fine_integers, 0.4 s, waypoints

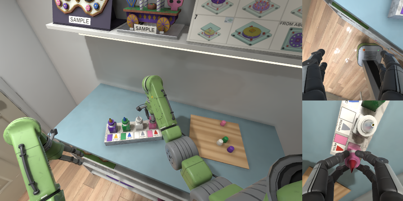R 579 -103 132, 0 -1 -100, 95 31 0, 12, tips 19 -14 146, 18 13 145, -18 14 146, -18 -14 146. L 395 335 150, 0 0 -100, 0 -100 0, 126, tips 18 74 147, 18 -74 147, -18 -74 147, -18 74 147. Base. Head -10 45. Camera 113 -13 754, 70 -12 -71, -17 -99 0
57918,-10338,13186,18458,25370,-103,1151,1882,-1416,14550,1842,1335,14517,-1842,1403,14576,-1842,-1408,14592,39524,33452,14955,-31414,9,25,12610,1840,7399,14658,1842,-7408,14654,-1842,-7408,14654,-1842,7406,14654,0,0,0,-1734,7844

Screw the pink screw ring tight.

57944,-10362,13188,27246,15633,-171,0,1810,-569,14190,1842,113,13979,-1842,-75,13993,-1842,55,14004,39560,33427,14966,-31412,11,12,12610,1840,7400,14658,1842,-7408,14653,-1842,-7408,14653,-1842,7407,14654,-3,1,-2,-1731,7845
